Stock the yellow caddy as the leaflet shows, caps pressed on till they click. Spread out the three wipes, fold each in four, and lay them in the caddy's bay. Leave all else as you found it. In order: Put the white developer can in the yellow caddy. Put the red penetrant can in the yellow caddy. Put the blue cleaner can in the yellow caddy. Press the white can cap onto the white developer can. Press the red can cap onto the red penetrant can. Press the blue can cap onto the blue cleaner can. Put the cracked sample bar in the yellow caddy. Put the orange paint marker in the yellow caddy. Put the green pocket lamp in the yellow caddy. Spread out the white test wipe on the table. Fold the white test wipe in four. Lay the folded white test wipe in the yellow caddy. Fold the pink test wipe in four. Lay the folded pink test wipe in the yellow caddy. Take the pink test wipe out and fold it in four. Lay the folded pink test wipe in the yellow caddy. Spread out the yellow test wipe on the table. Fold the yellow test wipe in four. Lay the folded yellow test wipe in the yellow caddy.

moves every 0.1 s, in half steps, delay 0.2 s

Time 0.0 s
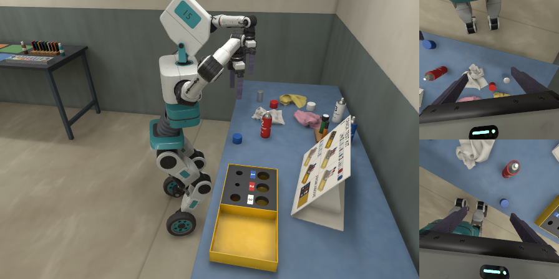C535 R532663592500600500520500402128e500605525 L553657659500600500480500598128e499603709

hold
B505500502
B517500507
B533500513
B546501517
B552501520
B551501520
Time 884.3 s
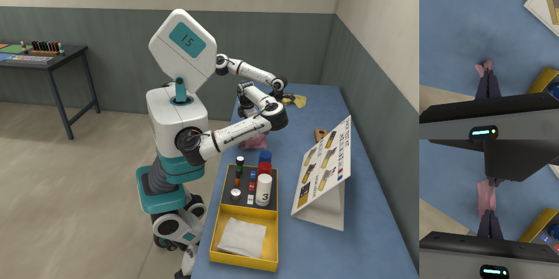C535 R547700550511599504531500405003e557629474 L569700557485599496530500405003e512623594

R498468503498492499500e491480499 L497468510499492502500
R498478503 L497478505499494502500
R499488502500498500500 L500486504
R500494500
hold
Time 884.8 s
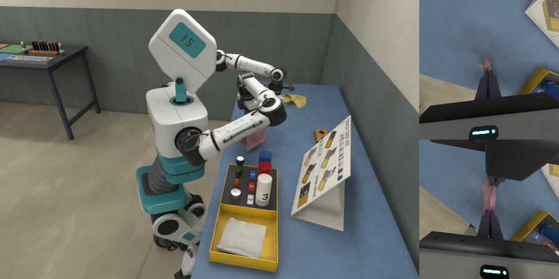C535 R547692551512599504537500407003e555625475 L568692559485599494536500407003e510620595

hold
hold
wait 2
R496494507 L497494505501498498500
R494486515500498500500 L492486514
R489474523 L488474525500498500500e482480515
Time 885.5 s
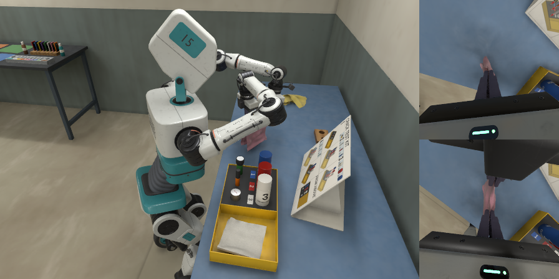C535 R547691551511599504537500407003e555625475 L568691559485599494537500407003e509620596

R487470530500498500500 L486468531
R485472533500498500500 L484472535499498502500
R483480537 L482480538
R481488540 L481488540
R481494540 L481494540
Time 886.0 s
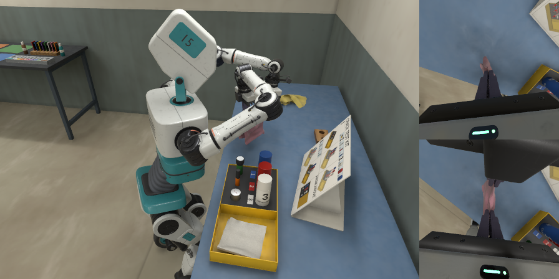C535 R543684559511599504538500408003e551622483 L564684567485599494538500408003e504615602

R482498538 L482496538
R485500533 L485500533
R491506520 L492508518
R499516506 L499516506
R505524491 L504524493
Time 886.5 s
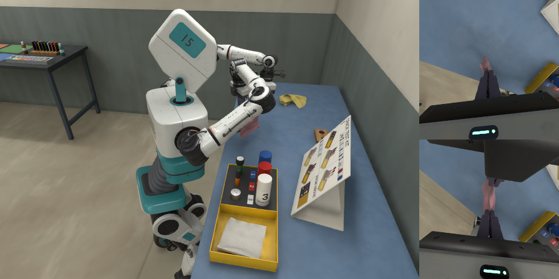C535 R539683568511599504538499408003e547622493 L559683577485599494538500408003e499614609

R507528483 L507528483
R509528480 L509528480
R510526478 L510524478
R511524474 L512522475
R513522470 L513520470
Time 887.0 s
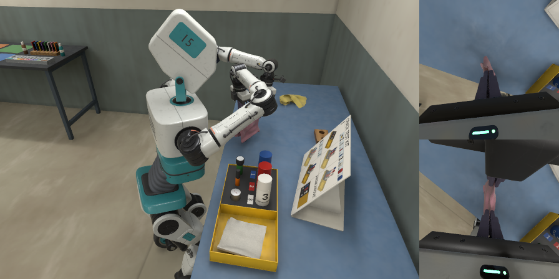C535 R541690565511599505538500408003e551625488 L561690574485599494538500408003e503617607

R514520469e511502469 L514520469
R514520469 L515522467e515506474
R514518469 L515520470
R514520469 L515520470
R513522470 L514522471
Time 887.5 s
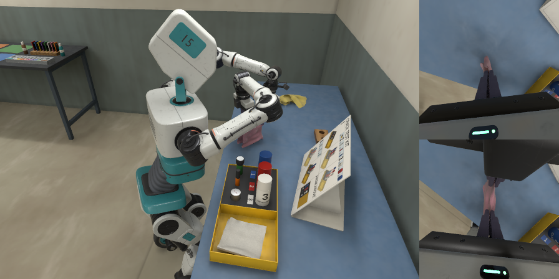C535 R544696557511599505538500408003e555626480 L565696566485599494538500408003e508620601

R513522470 L513522470
R514522471 L513522470499500497500
R514522471 L513522470
R512524472 L513522473
R512524472 L513524473
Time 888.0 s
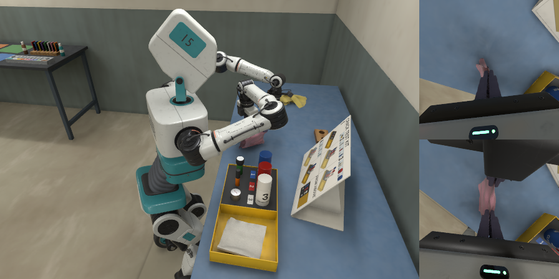C535 R548702549511599505538500408003e558630472 L568702557486599494538500408003e512624595

R512524472 L513526473
R513526473 L513526470
R513524473 L512524472
R512522472 L512524475
R510522476 L511522477
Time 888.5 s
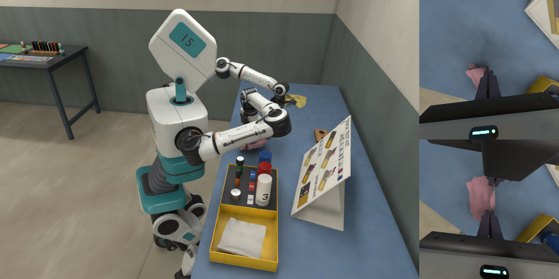C535 R551709541511599505538500408003e560634464 L572709550486599494538500408003e516630588

R510520478 L510520478
R509518480 L509520480
R509518480 L509518480
R509520480 L509518480
R508518482 L509518480e510528483
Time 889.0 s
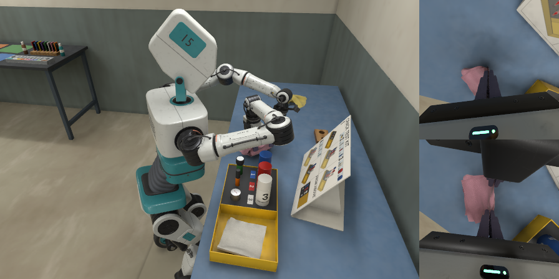C535 R554714535511599505538500408003e561637458 L575714543486599494538500408003e519635581

R508516482 L508518482
R508516482 L508516482
R505514487 L505512487
R502508492 L504508493
hold
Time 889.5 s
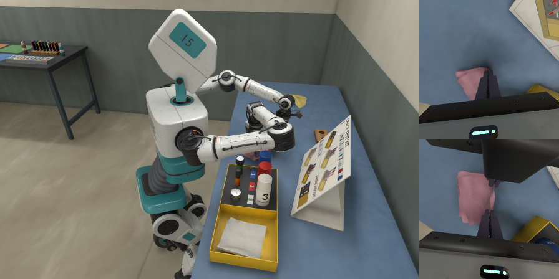C535 R557719530511599505538500408003e561639453 L577719538486599494538500408003e521641577

R501500498
hold
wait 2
R500502500500500500523 L501500498502500501523
R501502498 L502500497
R500502496 L501502494500500500500
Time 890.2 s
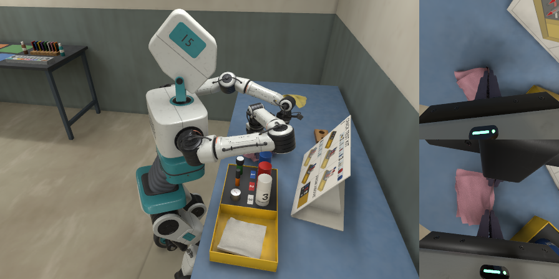C535 R557720529511599505538500408003e561640453 L577720538486599494538500408003e521642575

R503500495
R502500497e498492496 L502500497
R501500498 L502500497
hold
hold
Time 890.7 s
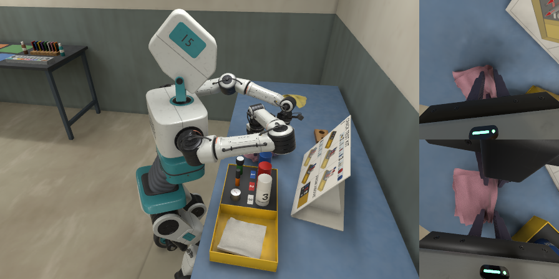C535 R557720528511599505538500408026e561639452 L578720537485599494538500408026e521643574

R501494498 L500494500
R502486497 L501486498
R502478497 L502476497
R502470497 L502470497
R500466500500498500500 L498468499500498500500
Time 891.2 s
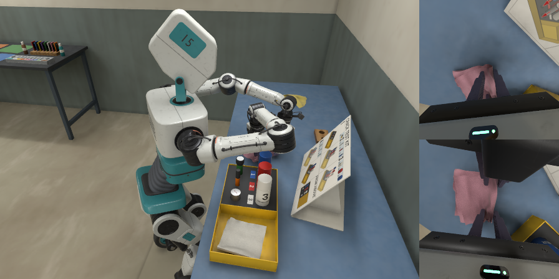C535 R558717528511599505538500408026e560638451 L578717536486599494538500408026e521642573

R496468502500496500514 L494468503500498500514
R487476514500494500500 L488474516500496500500
R481482524500494500500 L478484529500492500500
R476490530500492500500 L471490538499490502500
R473492535500488500500 L469492542499488502500
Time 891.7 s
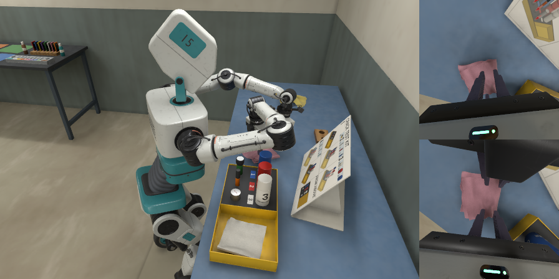C535 R555710530511599505542500409034e559634453 L575710539486599494542500409026e519635579

R472494537500488500500 L468494544500488500500
R470496536500488500500 L468494544500488500500
R474496533500490500500 L470494540499490502500
R479496527500492500500 L475496534499492502500
R484498519500494500500 L484496523502494501500
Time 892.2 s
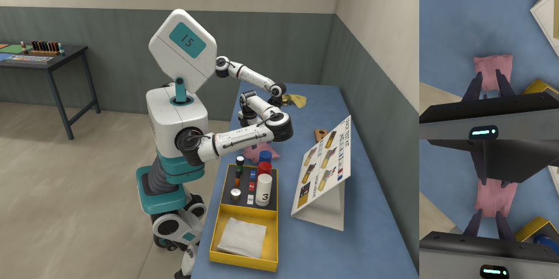C535 R548708540511599506551500414040e559633463 L567708551487599492551500414040e513627596

R491498511 L490498513502496501500
R497498505502498501500 L494498506
hold
hold
hold
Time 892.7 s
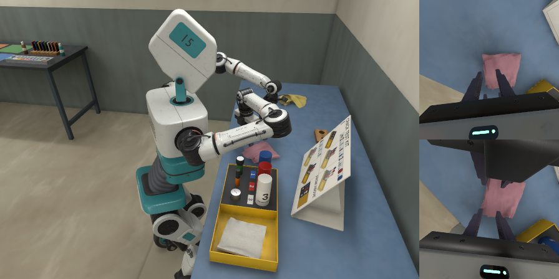C535 R546707543510599507554500416040e559633466 L564707555487599492554500416040e511625600

R507504488500502500460e500496488 L509506489500502500480
R517510475500506500500e501498475 L517510480500506500500
R526512464500508500500 L524512470500508500500
R530514457500508500500 L530514464500510500500
R533516452500510500500 L535516460500510500500
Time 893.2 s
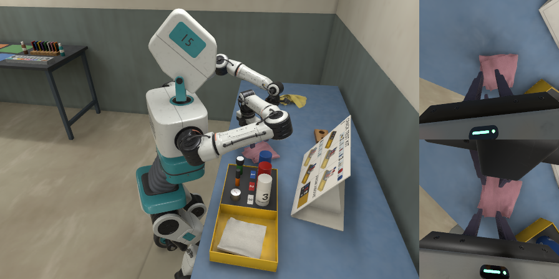C535 R549709538511599507551500414019e559633461 L567709551486599492551500414020e514628595

R533516452499510502500 L535516460500510500500
R533516455498510499500 L532516461500510500500
R529518459498510499500 L529518466499508497500
R518520473 L519522476499506497500
R509520489500502500500 L509524489
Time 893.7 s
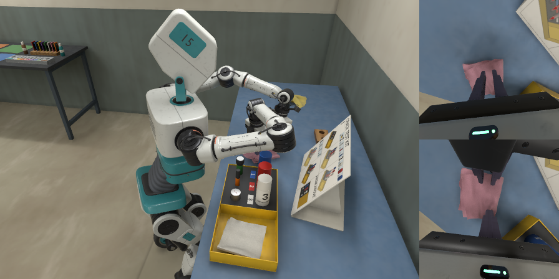C535 R557714525511599505543500410000e559637448 L576713540485599493543500410020e520638579

R502522497 L503526499
R501522498 L502526501
R500522500 L500526500
R500520500 L500524500
R500516500 L502518501
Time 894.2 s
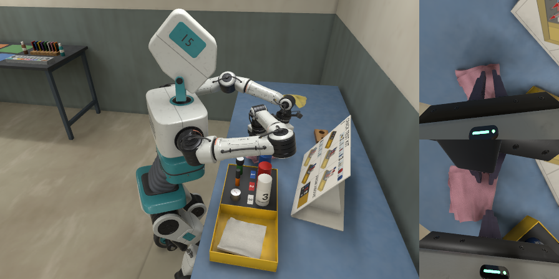C535 R559720524511599505542500409000e560640447 L577720539486599493541500409020e521642578

R500510500 L500512500
R500506500 L500508500
hold
hold
L498506499
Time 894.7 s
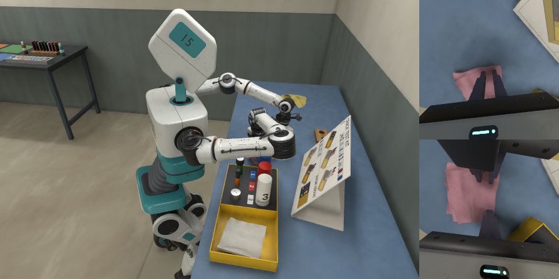C535 R559722524511599505542500409000e560641447 L578723539486599493542499409020e521643578

R499500502
R499500506e500492504
R496500511503500499500
R493500517 L498506499
R491500520504500500500
R491500523504500500500
R491500523504500500500
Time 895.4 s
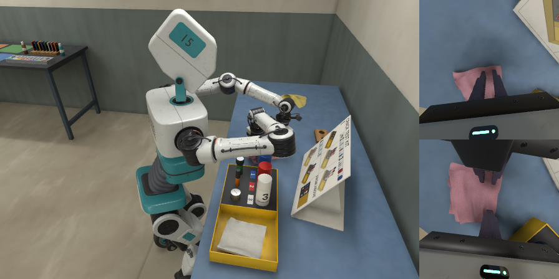C535 R557722527511599507542501409000e561641449 L578723539486599493542499409020e521643578

R492500521504500498500
R491500520504500498500
R490500522504500500500
R490500522504500500500
R491500523505500499500
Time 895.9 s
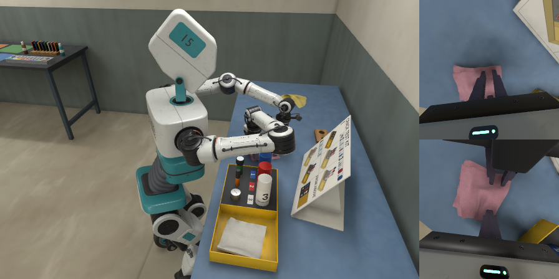C535 R555722532512599510542504409000e561641454 L578723539486599493542499409020e521643578

R491500523507500500500
R493502524507500500500
R490502524505500499500
R490500524505500499500
R490500524507500500500
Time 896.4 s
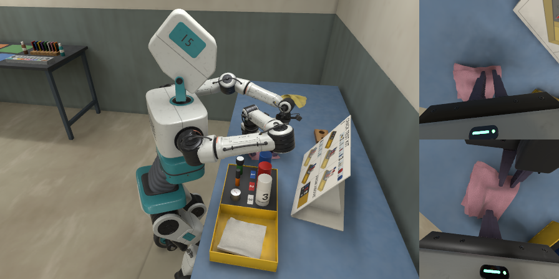C535 R552722539513598516542509410000e562642457 L578723539486599493542499409020e521643578

R492502525507500500500
R490502524505500499500
R493500524505500499500
R491500523507500500500e498496515
R491500523507500500500
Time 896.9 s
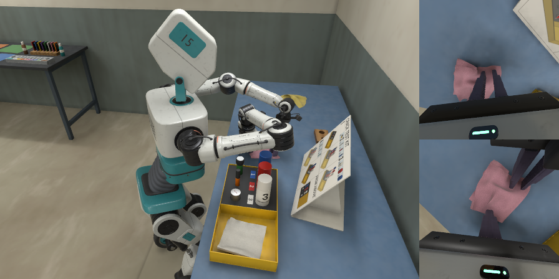C535 R549722546515597521542513410000e562642461 L578723539486599493542499409020e521643578

R493500524505500499500
R492500525505500499500
R491498523507500500500
R494490518
R496480511504500500500
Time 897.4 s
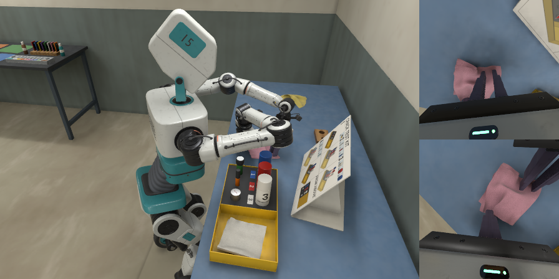C535 R547722552515595526542518411000e562642465 L578723539486599493542499409020e521643578

R499470506505500499500
R501466503505500499500
R500468500
R500474500502498501500
hold
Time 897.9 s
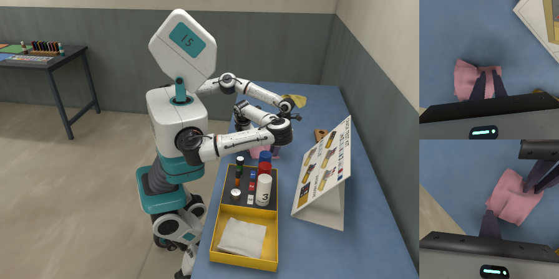C535 R546716554516594531542522412000e561640464 L578723539486599493542499409020e521643578

R501496498
R500500500
hold
hold
hold
R504498498 L498500499
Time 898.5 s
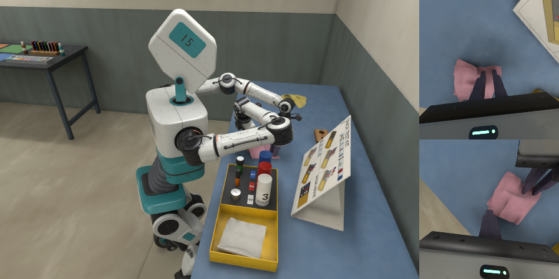C535 R546712554516594531543522412000e561639463 L578723539486599493542499409020e521643578

R506496494497500501500 L498490499
R508492491493502500500 L500478500
R509490489491502499540 L500468504502500501530
R510488487490502501540 L497464512500502500500
R512488491488504505540 L497464521500506500500
R515488495486508504540 L497468533500508500500
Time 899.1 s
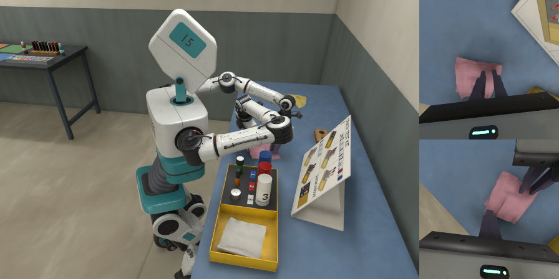C535 R548711552516595527542518411000e561637463 L577717539486599494541500409020e521640578

R514488496485508503540 L495472541500508500500
R512488500485510503500 L493472547500508500500
R513488501486510504500 L495474548499510502500
R513488501486510504500 L495478544499510502500
R512490500488508505500 L497480537502508501500
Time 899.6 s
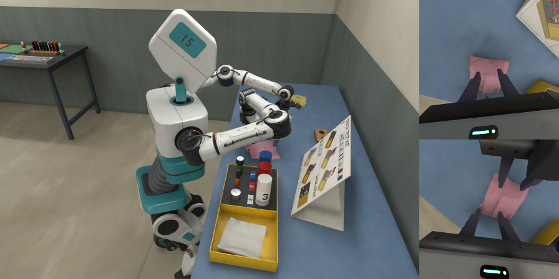C535 R551707551514598512534507406050e559634470 L576709550486599494534500406050e518635587

R509492501492506502500 L497486529502506501500
R504496500496504500500 L498492515500504500500
L499496506
hold
hold
